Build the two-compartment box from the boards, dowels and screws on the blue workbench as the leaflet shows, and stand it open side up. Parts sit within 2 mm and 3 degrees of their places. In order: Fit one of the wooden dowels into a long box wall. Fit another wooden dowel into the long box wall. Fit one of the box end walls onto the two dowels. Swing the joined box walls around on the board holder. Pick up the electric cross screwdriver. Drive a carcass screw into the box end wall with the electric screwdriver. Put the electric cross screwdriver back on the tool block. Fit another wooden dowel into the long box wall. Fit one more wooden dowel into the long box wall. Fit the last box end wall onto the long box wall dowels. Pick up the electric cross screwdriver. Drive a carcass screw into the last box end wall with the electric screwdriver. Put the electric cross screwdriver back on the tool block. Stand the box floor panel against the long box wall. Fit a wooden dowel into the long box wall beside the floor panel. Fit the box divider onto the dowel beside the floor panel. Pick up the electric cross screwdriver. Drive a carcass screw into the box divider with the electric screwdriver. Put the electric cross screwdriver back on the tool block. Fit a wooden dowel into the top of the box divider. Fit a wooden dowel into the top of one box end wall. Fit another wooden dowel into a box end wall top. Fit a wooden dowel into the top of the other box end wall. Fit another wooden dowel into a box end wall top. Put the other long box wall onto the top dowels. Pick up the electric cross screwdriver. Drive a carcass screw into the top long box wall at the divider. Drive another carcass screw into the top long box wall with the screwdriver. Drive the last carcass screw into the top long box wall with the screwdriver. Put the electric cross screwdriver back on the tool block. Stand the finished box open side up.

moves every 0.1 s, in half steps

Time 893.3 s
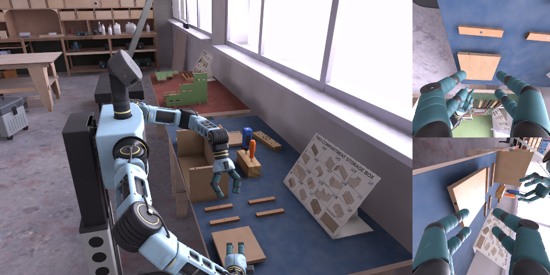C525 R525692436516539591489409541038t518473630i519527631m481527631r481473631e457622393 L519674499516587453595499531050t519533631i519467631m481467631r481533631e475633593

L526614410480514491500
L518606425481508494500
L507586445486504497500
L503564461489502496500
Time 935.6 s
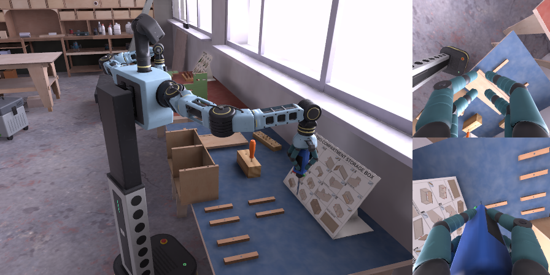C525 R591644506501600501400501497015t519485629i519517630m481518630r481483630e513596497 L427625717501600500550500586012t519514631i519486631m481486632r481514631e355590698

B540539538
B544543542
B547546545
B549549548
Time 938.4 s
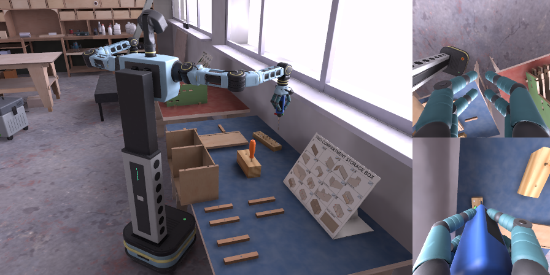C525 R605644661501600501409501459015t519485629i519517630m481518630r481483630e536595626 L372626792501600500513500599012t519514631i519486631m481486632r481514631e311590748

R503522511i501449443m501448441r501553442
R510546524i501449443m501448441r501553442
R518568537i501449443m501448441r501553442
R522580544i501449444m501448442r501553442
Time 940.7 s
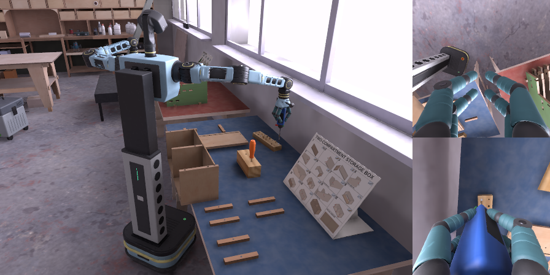C525 R611667672500600500409500459015t519485629i519517630m481518630r481483630e542593643 L372626792501600500513500599012t519514631i519486631m481486632r481514631e311590748

R496524500499500502500i501449443m501448441r501553442
R496518498i501449443m501448441r501553442
R496510498i501449443m501448441r501553442
R496508498i501449443m501448441r501553442
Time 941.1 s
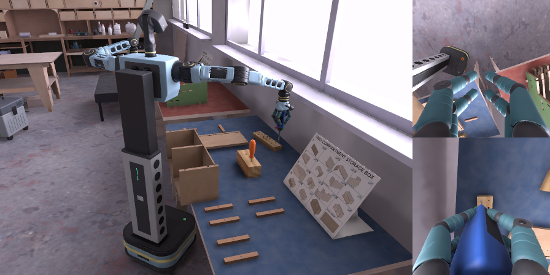C525 R611671672500600499409499459015t519485629i519517630m481518630r481483630e542594645 L372626792501600500513500599012t519514631i519486631m481486632r481514631e311590748

R496506498i501449443m501448441r501553442
R498506499i501449443m501448441r501553442
R497506501i501449443m501448441r501553442
Ri501449443m501448441r501553442
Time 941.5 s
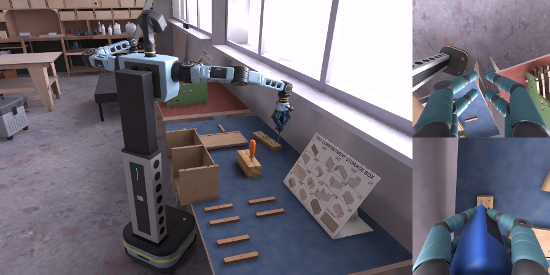C525 R610672672500600499409500459015t519485629i519516630m481518630r481483630e542594646 L372626792501600500513500599012t519514631i519486631m481486632r481514631e311590748

R496502498i501449443m501448441r501553442
Ri501449443m501448441r501553442
R498502495i501449443m501448441r501553442
Ri501449443m501448441r501553442
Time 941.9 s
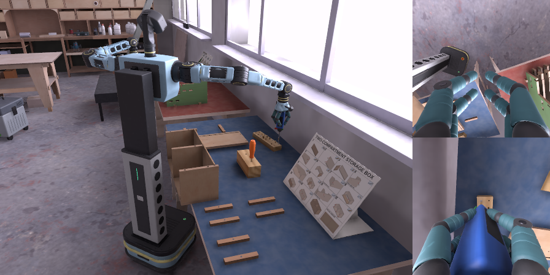C525 R610672672500600499409500459015t519485629i519516630m481518630r481483630e542594646 L372626792501600500513500599012t519514631i519486631m481486632r481514631e311590748

R499500497i501449443m501448441r501553442
R498500499i501449443m501448441r501553442
Rt498536477i501449444m501448441r501553442
R498492499i501449444m501448441r501553442
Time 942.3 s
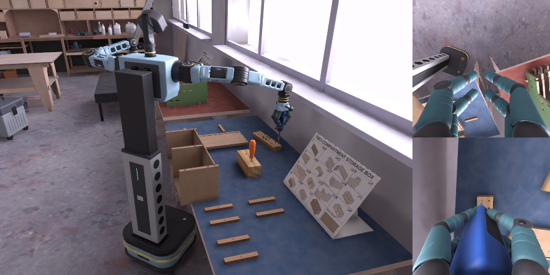C525 R610672672500600499409500459015t519485629i519516630m481518630r481483630e542594646 L372626792501600500513500599012t519514631i519486631m481486632r481514631e311590748

R496480498i501449444m501448441r501553442
R496468498t498536476i501449444m501448441r501553442
R496460498i501449444m501448441r501553442
R495458497i501449444m501448441r501553442
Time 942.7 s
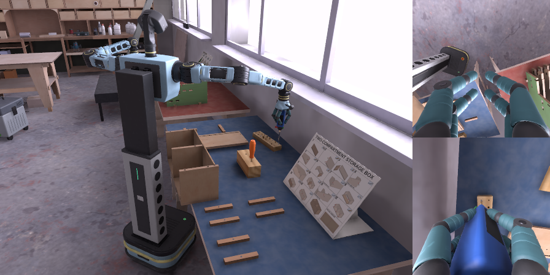C525 R611669672500600499409499459015t519485629i519516630m481518630r481483630e542593644 L372626792500600500513500599012t519514631i519486631m481486632r481514631e311590748

R496458500i501449444m501448441r501553442
R496452500i501449444m501448441r501553442
R497448501i501449444m501448441r501553442
R496446498i501449444m501448441r501553442
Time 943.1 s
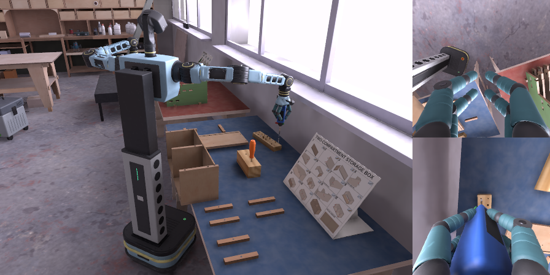C525 R610662672500600499409499459015t519485629i519516630m481518630r481483630e542592642 L372626792501600500513500599012t519514631i519486631m481486632r481514631e311590748

R496448500i501449444m501448441r501553442
R496460500i501449444m501448441r501553442
Ri501449444m501448441r501553442
Ri501449444m501448441r501553442
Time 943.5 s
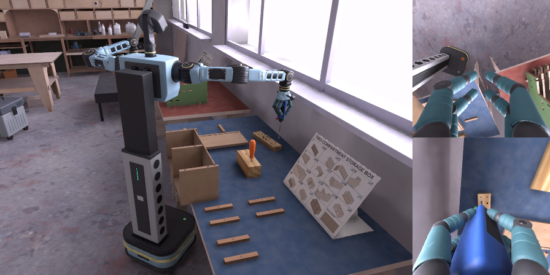C525 R610655672500600499409500459015t519485629i519516630m481518630r481483630e541591640 L372626792501600500513500599012t519514631i519486631m481486632r481514631e311590748

Ri501449444m501448441r501553442
Ri502449444m501448441r501553442
R496494498i502449444m501448441r501553442
Ri502449444m501448441r501553442
Ri502449444m501448441r501553442
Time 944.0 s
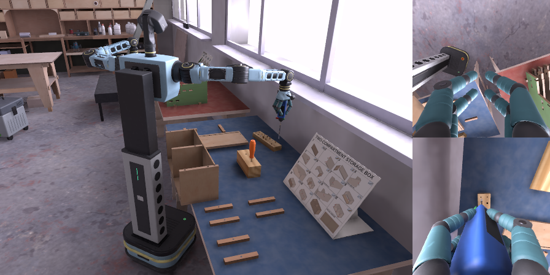C525 R611655672500600499409499459015t519485629i519516630m481518630r481483630e541591641 L372626792501600500513500599012t519514631i519486631m481486632r481514631e311590748

Ri502449444m501448441r501553442
Ri502449444m501448441r501553442
Ri502449444m501448441r501553442
Ri502449444m501448441r501553442
Ri502449444m501448441r501553442
Ri502449444m501448441r501553442 B495499498
Ri502449444m501448441r501553442 B488498495
Ri502449444m501448441r501553442 B480497491
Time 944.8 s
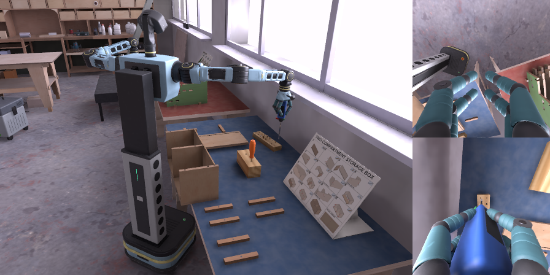C525 R610655670499600499409499459015t519485629i519516630m481518630r481483630e540591638 L372626791500600499514501599012t519514631i519486631m481486632r481514631e311590746

Ri502449444m501448441r501553442 B473496488
Ri502449444m501448441r501553442 B466494485
Ri502449444m501448441r501553442 B460493482
Ri502449444m501448441r502553442 B453493480
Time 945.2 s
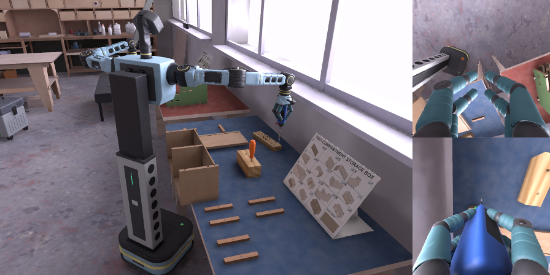C525 R606655651500600499407499462015t519485629i519516630m481518630r481483630e535591619 L372626781501600500517500599012t519514631i519486631m481486632r481514631e310590737

Ri502449444m501448441r502553442 B447492477
Ri502449444m501448441r502553442 B442491475
Ri502449444m501448441r502553442 B438490472
R495496497i502449444m501448441r502553442 B434490471
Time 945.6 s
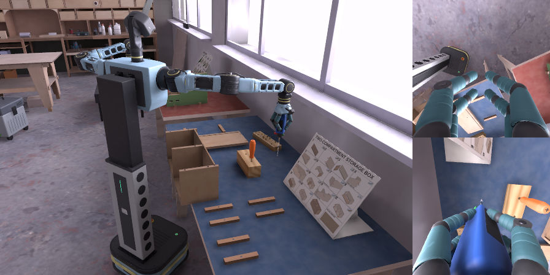C525 R595655612499600499405499470015t519485629i519516630m481518630r481483630e522591588 L373626759500600500525500597012t519514631i519486631m481486632r481514631e307590722

Ri502449444m501448441r502553442 B431490469
Ri502449444m501448441r502553442 B428490469
Ri502449444m501448441r502553442 B426489468
Ri502449444m501448441r502553442 B425489467
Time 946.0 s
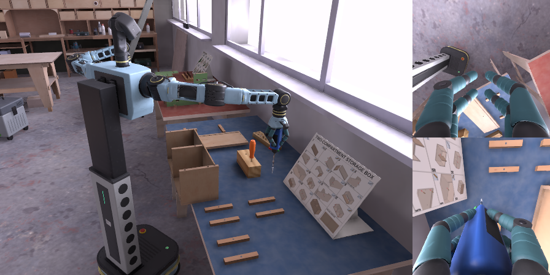C525 R579655568499600499402499479015t519485629i519516630m481518630r481483630e504591551 L370626734500600500534500594012t519514631i519486631m481486632r481514631e302590704

Ri502449444m501448441r502553442 B426489467
Ri502449444m501448441r502553442 B427490468
Ri502449444m501448441r502553442 B428490469
Ri502449444m501448441r502553442 B430490469
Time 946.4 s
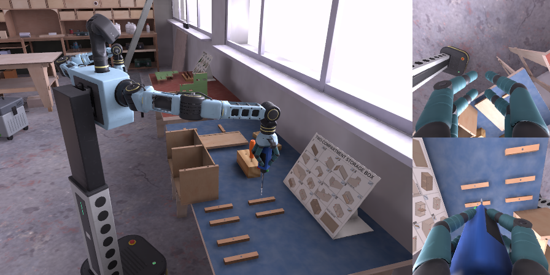C525 R557655523499600500401499488015t519485629i519516630m481518630r481483630e482591514 L366625709500600500542500591012t519514631i519486631m481486632r481514631e295590686

Ri502449444m501448441r502553442 B434490471
Ri502449444m501448441r502553442 B438490473
Ri502449444m501448441r502553442 B442491475
Ri502449444m501448441r502553442 B447492476
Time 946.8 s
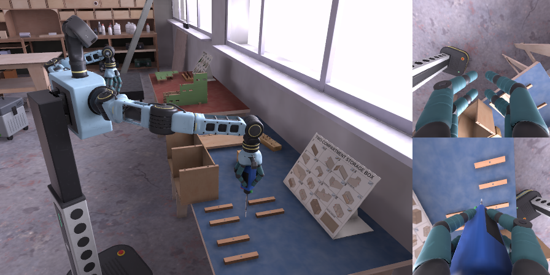C525 R536655487499600500400499496015t519485629i519516630m481518630r481483630e460591484 L360625688500600500549500587012t519514631i519486631m481486632r481514631e287590670

Ri502449444m501448441r502553442 B453493479
Ri502449444m501448441r502553442 B459494482
Ri502449444m501448441r502553442 B466495485
Ri502449444m501448441r502553442 B473495488
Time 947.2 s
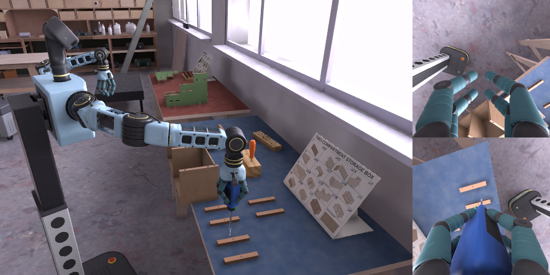C525 R519655464499600500400500501015t519485629i519516630m481518630r481483630e444591465 L354625674501600500554500584012t519514631i519486631m481486632r481514631e281590660

Ri502449444m502448441r502553442 B481496492
Ri502449444m502448441r502553442 B488498495
Ri502449444m502448441r502553442
Ri502449444m502448441r502553442
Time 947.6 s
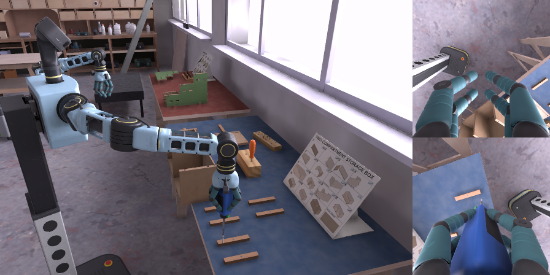C525 R514655456499600500400499503015t519485629i519516630m481518630r481483630e438591459 L353625669501600500556500583012t519514631i519486631m481486632r481514631e279590657

Ri502449444m502448441r502553442
Ri502449444m502448441r502553442
Ri502449444m502448441r502553442
Ri502449444m502448441r502553442
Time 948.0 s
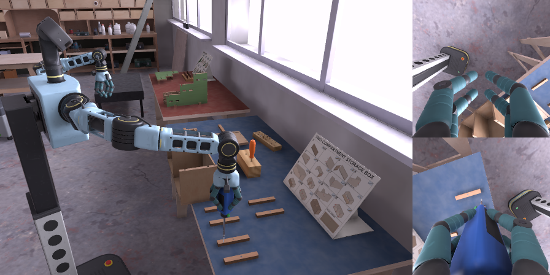C525 R515655457499600499400499503015t519485629i519516630m481518630r481483630e438591459 L354626670500600499556500583012t519514631i519486631m481486632r481514631e279590657

Ri502449444m502448441r502553442
Ri502449444m502448440r502553441
Ri502449444m502448440r502553441
Ri502449444m502448441r502553441
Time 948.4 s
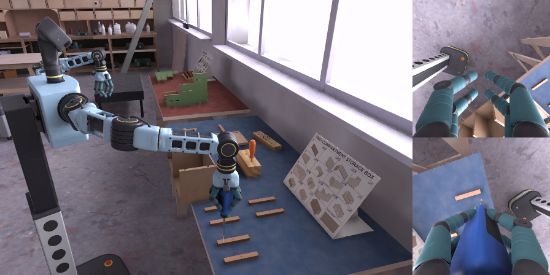C525 R514655457499600500400499503015t519485629i519516630m481518630r481483630e438591459 L353626670500600500556500583012t519514631i519486631m481486632r481514631e279590657

Ri502449444m502448441r502553441
Ri502449444m502448441r502553441
Ri502449444m502448441r502553441
R490498506504502502500i502449444m502448440r502553441 L500494496501502498500t500507500i500493500m500493499r500507500
